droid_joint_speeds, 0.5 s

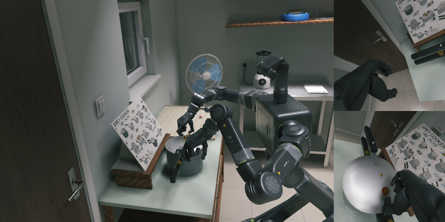R joints 85 58 -72 119 71 -68 33, 473 -180 178, 2 1 -100, 88 48 2, 21, tips 16 22 106, 17 72 107, 6 43 72, -10 40 64, -21 40 58. L joints 78 49 -35 116 64 -112 47, 460 260 304, -1 0 -100, -100 -2 1, 44, tips 15 -17 124, 24 -76 125, 6 -77 126, -10 -41 66, -21 -39 60. Torso joints 259. Base. Camera 546 1216 911, 2 -93 -38, -100 1 -7

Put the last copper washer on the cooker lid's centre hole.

[-0.14, 0.64, 0.08, 0.32, -0.07, 0.04, 0.25, 0.76, 0.000, -0.005, 0.002, 0.001, 0.005, 0.003, 0.000, -0.001, 0.007, 0.000, 0.002, 0.008, -0.001, -0.002, 0.007, 0.00, 0.00, 0.00, 0.00, 0.00, 0.00, 0.00, 0.54, 0.000, 0.000, 0.000, 0.000, 0.000, 0.000, 0.000, 0.000, 0.000, 0.000, 0.000, 0.000, 0.000, 0.000, 0.000, 0.000, 0.000, 0.000, 0.000]
